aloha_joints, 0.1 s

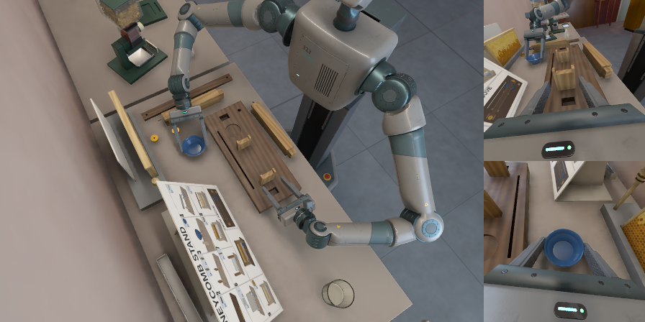R joints 22 65 -42 119 -103 44 -24, 524 -251 35, 35 61 -71, 86 -50 0, 97. L joints 31 53 -47 110 -59 65 -76, 438 125 105, -24 -89 -40, -97 26 -1, 73. Torso joints 765. Base. Camera 819 313 1178, -31 -29 -91, -70 71 1
[0.548, 0.924, -0.822, 1.924, -1.038, 1.133, -1.324, 0.57, 0.377, 1.132, -0.738, 2.074, -1.791, 0.761, -0.416, 0.76, 0.765, 0.000, 0.000, 0.000]

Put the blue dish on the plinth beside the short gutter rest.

[0.548, 0.925, -0.822, 1.924, -1.038, 1.133, -1.324, 0.57, 0.390, 1.143, -0.729, 2.094, -1.784, 0.775, -0.397, 0.74, 0.765, 0.000, 0.000, 0.000]
